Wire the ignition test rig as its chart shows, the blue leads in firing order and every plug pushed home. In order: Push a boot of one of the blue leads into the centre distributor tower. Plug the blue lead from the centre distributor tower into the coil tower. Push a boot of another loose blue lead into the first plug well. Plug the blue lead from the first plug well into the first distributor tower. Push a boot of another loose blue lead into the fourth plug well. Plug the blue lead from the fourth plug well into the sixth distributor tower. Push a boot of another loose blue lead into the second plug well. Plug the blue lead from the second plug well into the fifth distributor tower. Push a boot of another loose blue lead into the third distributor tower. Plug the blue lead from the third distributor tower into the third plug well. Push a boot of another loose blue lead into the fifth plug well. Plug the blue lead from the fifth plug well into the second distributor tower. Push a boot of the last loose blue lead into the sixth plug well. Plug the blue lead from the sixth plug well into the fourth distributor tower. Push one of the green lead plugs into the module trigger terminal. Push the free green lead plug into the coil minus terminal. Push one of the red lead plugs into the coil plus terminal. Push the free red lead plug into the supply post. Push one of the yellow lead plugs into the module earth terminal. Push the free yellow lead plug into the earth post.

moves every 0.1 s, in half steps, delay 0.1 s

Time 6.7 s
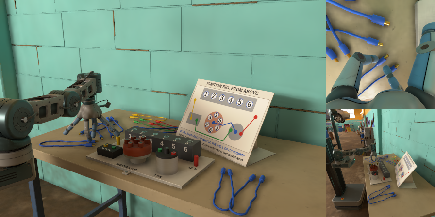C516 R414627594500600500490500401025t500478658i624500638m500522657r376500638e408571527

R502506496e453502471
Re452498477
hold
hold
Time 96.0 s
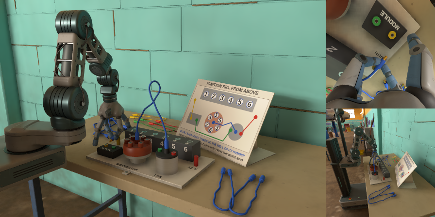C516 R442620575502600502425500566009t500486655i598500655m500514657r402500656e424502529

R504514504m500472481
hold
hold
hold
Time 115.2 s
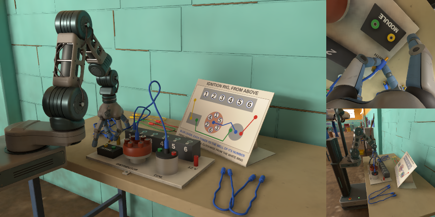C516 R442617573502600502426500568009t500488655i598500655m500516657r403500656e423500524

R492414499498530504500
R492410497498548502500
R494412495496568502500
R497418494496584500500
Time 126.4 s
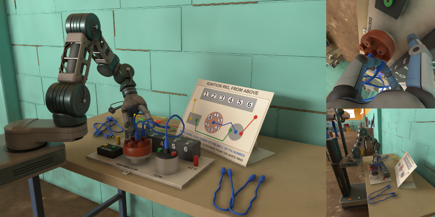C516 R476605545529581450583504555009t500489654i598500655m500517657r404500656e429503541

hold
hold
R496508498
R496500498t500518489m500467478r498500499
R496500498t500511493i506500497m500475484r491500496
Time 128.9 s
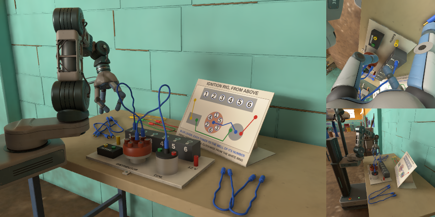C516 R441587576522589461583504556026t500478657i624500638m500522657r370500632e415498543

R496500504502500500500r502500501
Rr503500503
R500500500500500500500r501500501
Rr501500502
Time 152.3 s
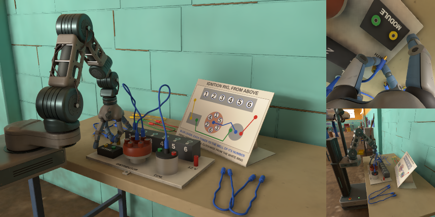C516 R442622575503600502425500566009t500486656i597500656m500514656r390500650e424504528

R498490498
R494474495
R494448503498500502500
R497424514498500504500
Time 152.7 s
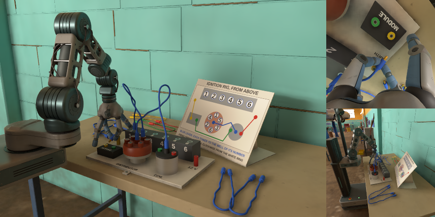C516 R441616575503600502425500566009t500486656i597500656m500514657r390500649e423502524

R501410524498498504500
R507406531496496504500
R519410546496488502500
R532420562498480502500
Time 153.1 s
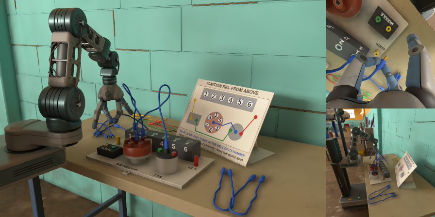C516 R443597582501600500422500563009t500486656i597500656m500514656r390500650e422499521

R547430573498472502500
R556438578500468500500
R566446577500464500500e535524568
R577450568500462500500
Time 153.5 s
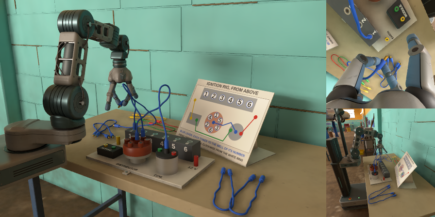C516 R454583597500600500410500544009t500486656i597500656m500514656r390500650e427502532

R594464546500460498500
R606478527502460498500
R612490502504460498500
R615500480508462499500
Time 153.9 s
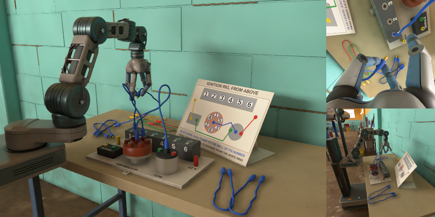C516 R476578603500600500401500516009t500486656i597500656m500514656r390500650e437508542

R611510459516464500500
R603518440526466501500
R589522423536470502500
R570524411544474503500
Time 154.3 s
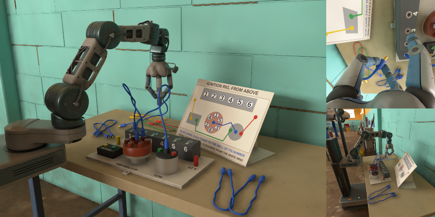C516 R497581592497599516400499490009t500486656i597500656m500514656r390500650e449511532

R544522402550482505500
R523522398553490508500
R504524400553496510500
R494526407547498511500
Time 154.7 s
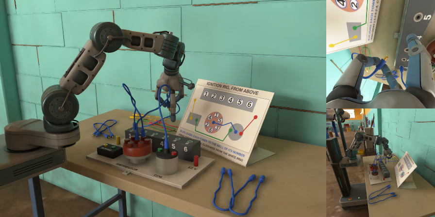C516 R503586573491587549402501481009t500486656i597500656m500514656r390500650e453512508

R486532418537500508500
R483542432529500507500
R485550450520500504500
R491554469512500503500e513530467
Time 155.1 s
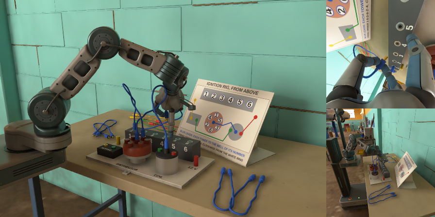C516 R500594558487574567402501480009t500486656i597500656m500514656r390500650e455516494

R495548487
R496538496
R500522500
hold
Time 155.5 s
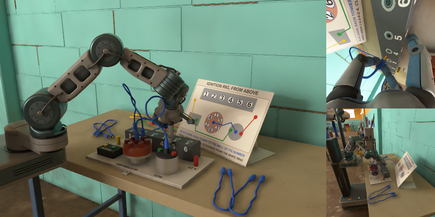C516 R500602557486572568402500480009t500486656i597500656m500514656r390500650e458520492

hold
hold
hold
hold
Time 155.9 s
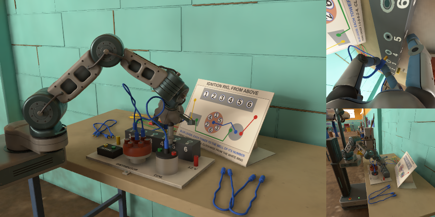C516 R500602557486572568402500480009t500486656i597500656m500514656r390500650e458520492

hold
hold
hold
hold
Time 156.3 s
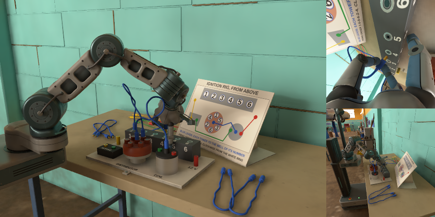C516 R500602557487572568402500480009t500486656i597500656m500514656r390500650e458520492

hold
hold
hold
hold
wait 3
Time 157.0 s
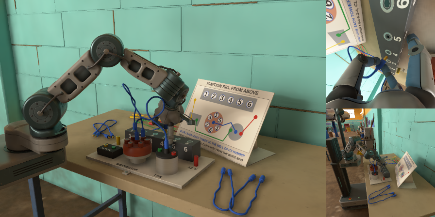C516 R500602557487572568402500480009t500486656i597500656m500514656r390500650e458520492

hold
R499510506500500502500
R499518510500498504500
R499522510500498504500
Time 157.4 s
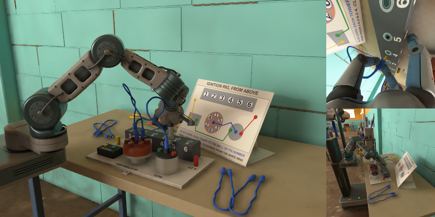C516 R500603558486572568402499480009t500486656i597500656m500514656r390500650e458520492

R499518506
R500514500498500500500
R503508494494500499500
R503504490488500497500
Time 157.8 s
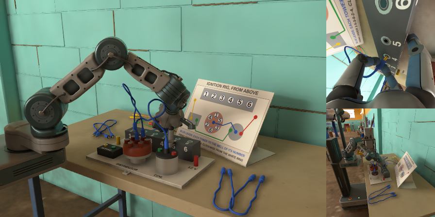C516 R500607558484573566402498479009t500486656i597500656m500514656r390500650e460522494

R501500488484500496500
R502502484482500496500
R504502482482500498500
R503502486488502499500
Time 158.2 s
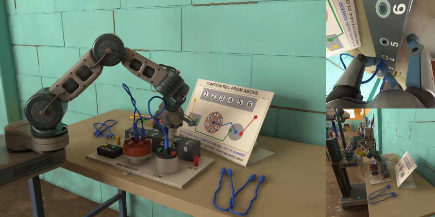C516 R500607556486580558402498479009t500486656i597500656m500514656r390500650e457519496

hold
R501502494
hold
hold
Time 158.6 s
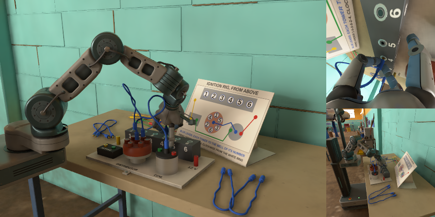C516 R500607555487581556402498480009t500486656i597500656m500514656r390500650e457518496

R500502496
hold
R500506496t500521487m500469479
R500512496m500468478
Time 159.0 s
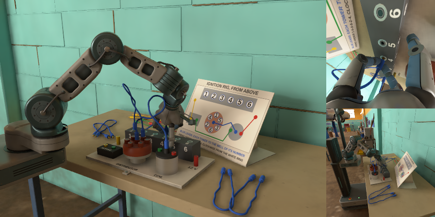C516 R500607555487581557402498480009t500486656i597500656m500514656r390500650e457518496

R500518496
R500520496r501500500
R501522494
R500526496
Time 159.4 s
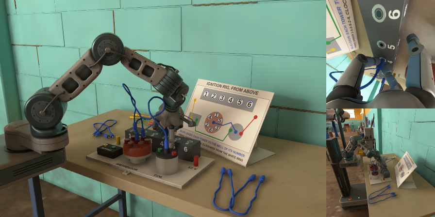C516 R500609555487581557402499479009t500486656i597500656m500514656r391500650e457519496

R500524496m500468477r505500503
Rr507500504
hold
Rt500521487r505500503
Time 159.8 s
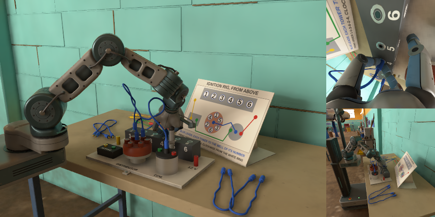C516 R500610556487581557402499479008t500487656i597500656m500514656r396500653e458520496

Rr504500502
hold
R501514494
R501504494r502500501
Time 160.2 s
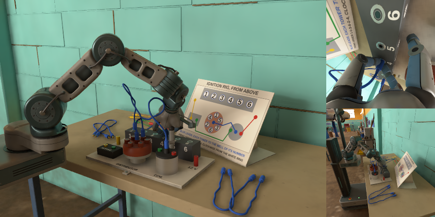C516 R500610556487581557402499479008t500487656i597500656m500514656r400500655e458520496

R501500494t500511494m500483490r501500500
R501500494498500502500t500501500m500500499r499500500
Rt500498500m500502500
Rt500496500m500504500
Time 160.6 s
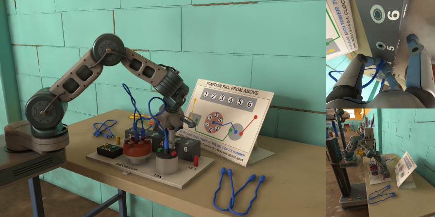C516 R500609555486582556402498479012t500485657i597500656m500516657r400500655e458519496

hold
hold
Rt500498500i509500495m500502500r492500495
Rt500497501i515500491m500503501r485500490
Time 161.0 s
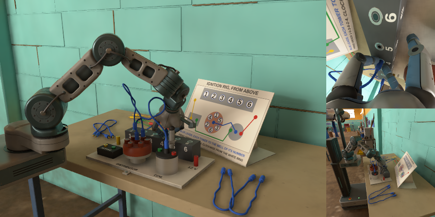C516 R500609555486582556402498480018t500482656i598500655m500519657r398500654e458519496

R500492502i515500491r484500489
R500478502t500498501i514500490r487500490
R500458502i511500492r489500491
R500436502t500499500i509500493m500501500
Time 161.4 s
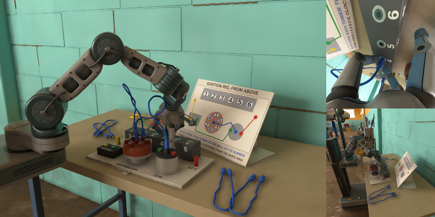C516 R500605555486582556402498480023t500479657i616500644m500521657r382500643e456517496

R499420506498500500500
R499414514496502502500i504500497r497500498
R501410528488508503500i504500497
R505408549477514504500
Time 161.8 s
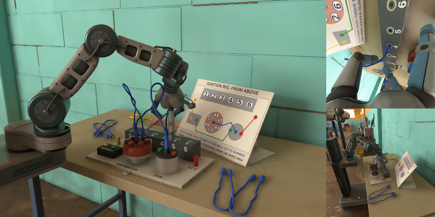C516 R501587558488584553402496483024t500478657i622500639m500522657r376500638e452511498

R501410566469524507500
R494418580465536510500
R481432584460552514500
R463454589460568516500
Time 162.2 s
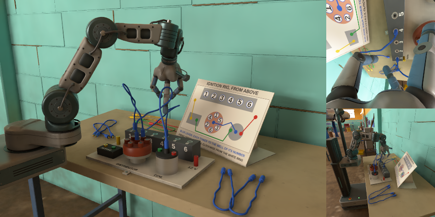C516 R499570572493594533401488511025t500478657i624500638m500522657r376500638e450507515

R448472589462578514500
R443482586465584510500
R441488578467586507500
R440496572472586503500e464500559
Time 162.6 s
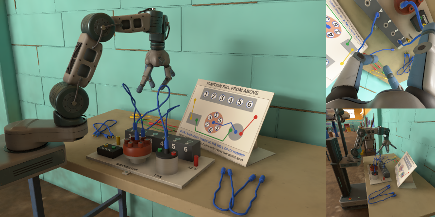C516 R490566587497599514422489562025t500478657i624500638m500522657r376500638e444504529

R439504560478588502500
R439514544486590501500
R440524534492590499500
R441532524496590498500
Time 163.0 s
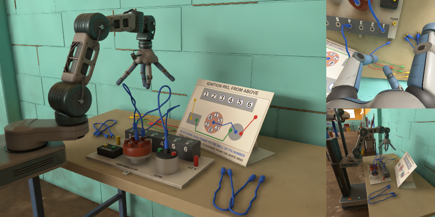C516 R476568599499600500485499599025t500478657i624500638m500522657r376500638e434503540

R448532519498580498500
R458524514500562500500
R475514507500538500500
R490506503500516500500
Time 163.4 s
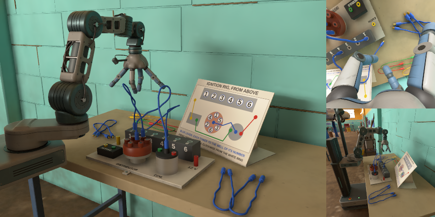C516 R467573602500600500530500595025t500478657i624500638m500522657r376500638e430501541

hold
hold
hold
hold
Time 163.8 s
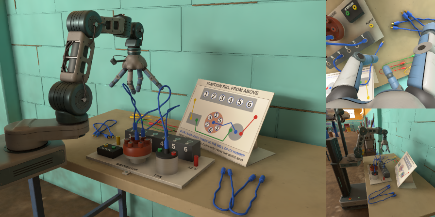C516 R466574602500600500534500594025t500478657i624500638m500522657r376500638e430501541

R500514498500502500500
R500530498500504500500
R502554498500508500500
R502574500500510500500
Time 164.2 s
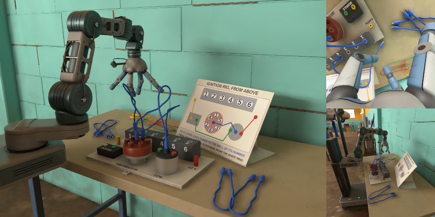C516 R467580602500600500537500593025t500478657i624500638m500522657r376500638e430502541

R500596498502514500500e519516510
R500608496502516500500
R503602494502516500500
R502588498500514500500
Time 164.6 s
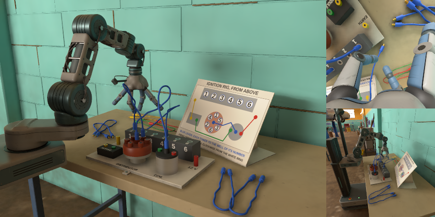C516 R467601602500600500547500589025t500478657i624500638m500522657r376500638e434505545

R500562498500510500500
R500540496502506500500
R500518498502504498500
R500506500
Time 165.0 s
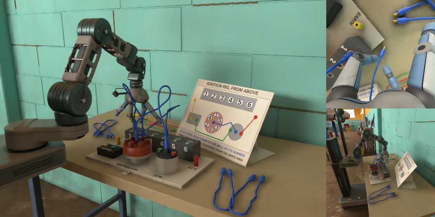C516 R467611601500600500551500586025t500478657i624500638m500522657r376500638e436508548

hold
hold
hold
R498510500
R498526502
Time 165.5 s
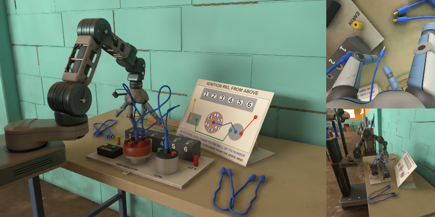C516 R467612601500600500552500586025t500478657i624500638m500522657r376500638e436508549

R495544506
R493556507
R493554505500500500500
R496544502
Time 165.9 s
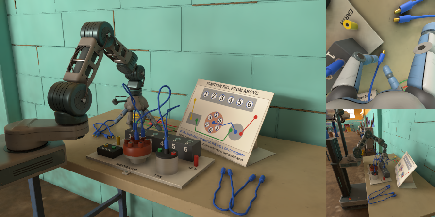C516 R466623603500600500552500586025t500478657i624500638m500522657r376500638e438512554

R498532500
R498522500
R500510500
hold
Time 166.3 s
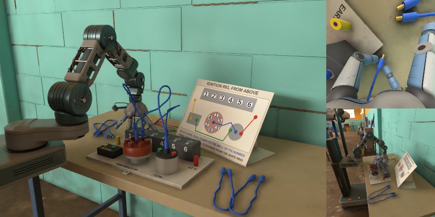C516 R465628603500600500552500586025t500478657i624500638m500522657r376500638e439514556

hold
R500500500
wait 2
Rt500505500m500495500
hold
Rt500505500
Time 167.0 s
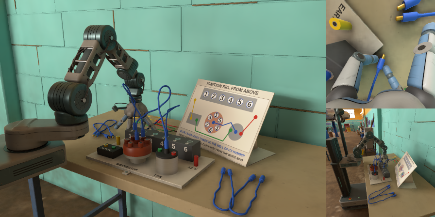C516 R465628603500600500552500586023t500479657i624500638m500521657r376500638e440514556

Rt500505500m500495500
Rt500505500m500495500
Rt500503498m500495497
Rt500507495i497500503m500486492r503500503
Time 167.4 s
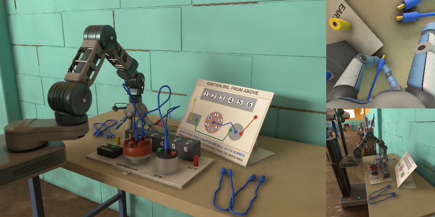C516 R465628603500600500552500586014t500485658i624500638m500517659r376500638e440514556

Rt500512492i493500506m500478487r506500506
R500496500t500514492i493500506m500479487r507500506
R500486500i493500506r508500506
R500474500i493500505r507500506
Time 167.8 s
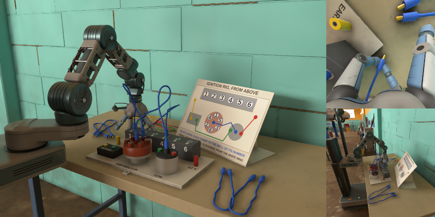C516 R465627603500600500552500586010t500485656i618500643m500515656r382500643e439513556

R500466500i493500505r507500505
R498460502i493500505r507500505
R498454502i493500505r506500504
R498456502i493500505r506500504
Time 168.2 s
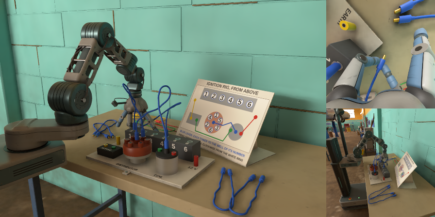C516 R465620603500600500552500586010t500485656i610500649m500515656r390500649e437510552

R498464502
R498476502i499500500r503500502
R500490500i503500498
hold
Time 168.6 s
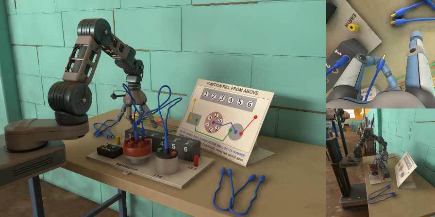C516 R465613603500600500552500586010t500485656i605500653m500515656r395500653e436508550

R500500500i498500501
Ri498500501r499500499
hold
Ri498500501
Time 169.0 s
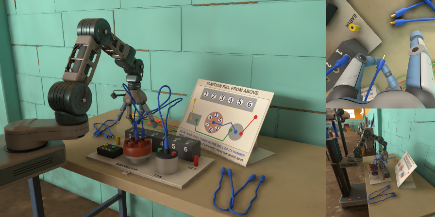C516 R465613603500600500552500586010t500485656i605500652m500515656r395500652e436508550

Ri497500501r502500501
Rr504500502
R500492500t500516491i497500502m500475484
R498478500t500517490i495500502m500474483r504500502
R494454499500502500500r504500502
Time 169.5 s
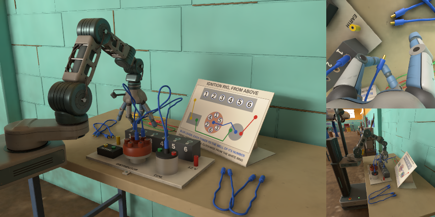C516 R465611603500600500552500586010t500486656i601500654m500515656r398500654e435507549

R492428497498504500500i498500501
R490408497498506500500i498500501r503500501
R488398497500506500500e482482464
R485396494500506502500
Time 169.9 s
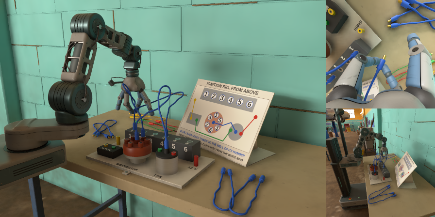C516 R463593603500600500555500584010t500486656i598500656m500515656r402500655e431502543

R481396486500506502500
R478398480498508500500
R471402471498508500500
R466404464498510502500
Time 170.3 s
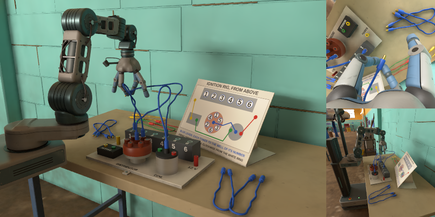C516 R458571598501600500559499581010t500486656i597500656m500515656r402500655e425498534

R462410458498510502500
R466430460498508500500
R474462465496506498500
R479484470e481498494
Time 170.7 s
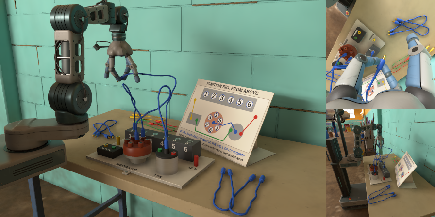C516 R451556590501600500564499577010t500486656i597500656m500515656r402500655e420496525

R481494474494504497500e481498512
R481498472e483498528
R483500472494504497500e481500546
R481504474494504495500e481500550
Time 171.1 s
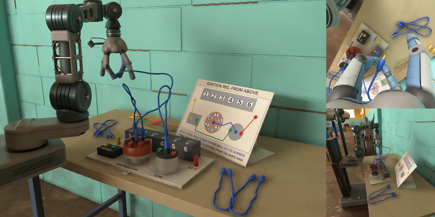C516 R448554584502600499566500575010t500486656i597500656m500515656r402500655e416496529

R482508480e481500532
R486510480492502497500e482502514
R496508483494502497500e472500517
R499506488494502497500e451502529
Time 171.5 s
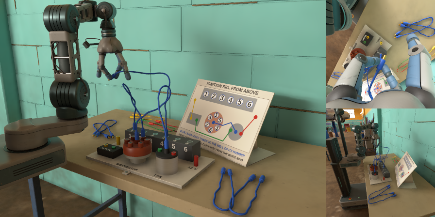C516 R445554580504600497567500574010t500486656i597500656m500515656r402500655e411496533

R489506487494502497500e430506537
R484506482e433504529
R486504480496502496500e450504519
R492504483496504496500e462502514
